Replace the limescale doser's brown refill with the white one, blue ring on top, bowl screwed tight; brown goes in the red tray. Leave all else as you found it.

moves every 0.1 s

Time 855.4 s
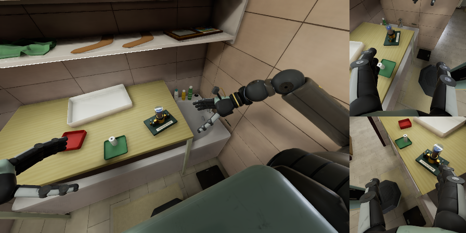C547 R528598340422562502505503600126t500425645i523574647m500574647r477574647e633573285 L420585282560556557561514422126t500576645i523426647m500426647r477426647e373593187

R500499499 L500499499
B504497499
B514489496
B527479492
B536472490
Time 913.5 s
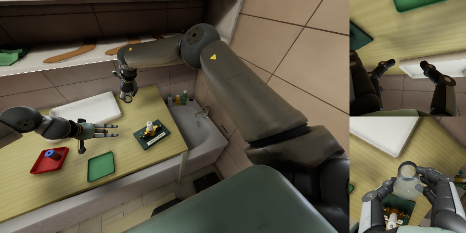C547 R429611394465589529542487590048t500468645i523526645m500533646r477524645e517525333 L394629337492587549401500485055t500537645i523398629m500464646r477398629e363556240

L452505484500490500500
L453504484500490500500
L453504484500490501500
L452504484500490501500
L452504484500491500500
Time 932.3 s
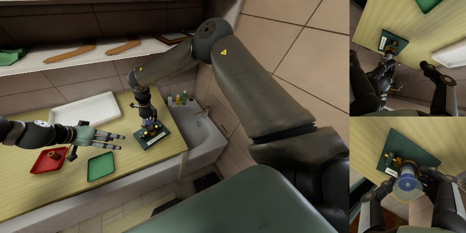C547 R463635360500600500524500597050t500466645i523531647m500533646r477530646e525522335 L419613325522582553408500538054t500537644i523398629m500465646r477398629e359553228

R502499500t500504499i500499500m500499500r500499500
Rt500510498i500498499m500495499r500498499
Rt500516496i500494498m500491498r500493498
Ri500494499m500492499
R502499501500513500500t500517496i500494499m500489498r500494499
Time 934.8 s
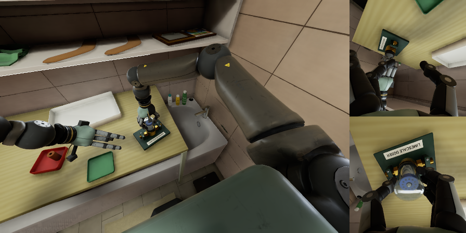C547 R463635360500600500407500463048t500469644i523526646m500534647r477525646e531537341 L419613325522582553408500538054t500537644i523398629m500465646r477398629e359553228

R500500499500555500500t500499500i500499500m500499500r500499500e498503500
R500499500500547501500i500501500m500501500r500501500
R501499500500531501500
Rt500501500i500502500m500502500r500502500
R501500500500496500500t500500499i500502500m500502500r500502500
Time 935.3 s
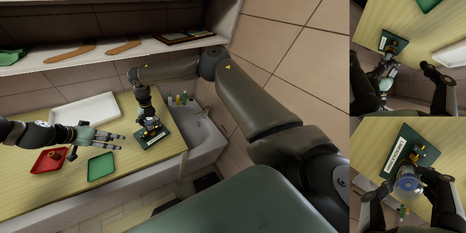C547 R463635360499600500402499521052t500466645i523527646m500535647r477527646e532540342 L419613325522582553408500538054t500537644i523398629m500465646r477398629e359553228

R501500500500478500500t500496500i500507500m500505500r500506500
R501499499501460500500t500492500i500513501m500508500r500512501
R501499499501448500500t500491501i500511501m500506500
R502499499501444500500t500495500m500502499
R502499499501444500500t500499500m500499500e493485495
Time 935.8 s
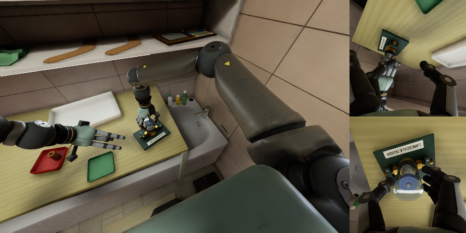C547 R463636360499600500419500442066t500458645i523539647m500542647r477538647e530535341 L419613325522582553408500538054t500537644i523398629m500465646r477398629e359553228

R501498499501444500500m500498500
R501498499501444500500m500498500r500501500
R501499499501444500500
R502499499500444500500
R502499499501445500500
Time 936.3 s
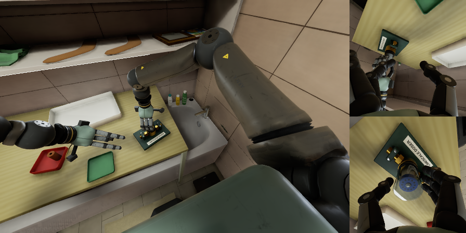C547 R463635360500600500510500400064t500458645i523539647m500540647r477539647e527527338 L419613325522582553408500538054t500537644i523398629m500465646r477398629e359553228

R501499499501444500500e495496497
R501499499501444500500e498502500
R502500499501445500500e499504501
R502499500501444500500e498502500
R501499499500444500500e498502500
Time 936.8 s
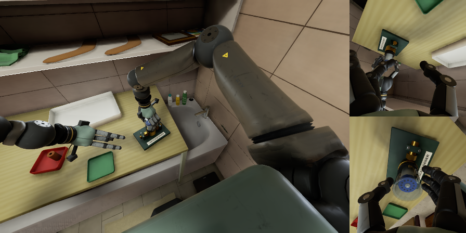C547 R463635360500600500591500459064t500459645i523539647m500540647r477539647e527526337 L419613325522582553408500538054t500537644i523398629m500465646r477398629e359553228

R501498499501444500500e498501500
R502499499501445500500e498501500
R502499500501445500500e499502500
R501499499501444500500e498501499
R501499499501444500500e497500499
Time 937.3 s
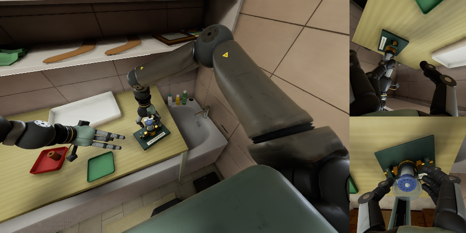C547 R463635360500600500581500558064t500459645i523539647m500540647r477539647e527526337 L419613325522582553408500538054t500537644i523398629m500465646r477398629e359553228

R501499499500445500500t500504500i500496500m500497500r500496500
R502499499500444500500t500507500i500493500m500493500r500493500
R501499499501457500500t500510500i500490500m500490500r500490500
R501499499501479500500t500511500i500489500m500489500r500489500
Rt500503500i500499500m500499500r500499500
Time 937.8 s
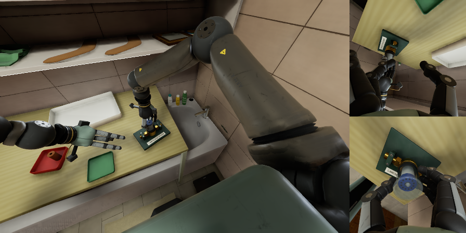C547 R463635360500600500524500597050t500466645i523529647m500533647r477529647e524522335 L419613325522582553408500538054t500537644i523398629m500465646r477398629e359553228

R502499500t500507498i500499499m500496499r500499499
Rt500513496i500497498m500493498r500497498
Rt500515496i500495498m500491498r500495498
R502499501500504501500t500517496i500493499m500488498r500493499
R502499501500523501500
R502499501499544500500m500487498
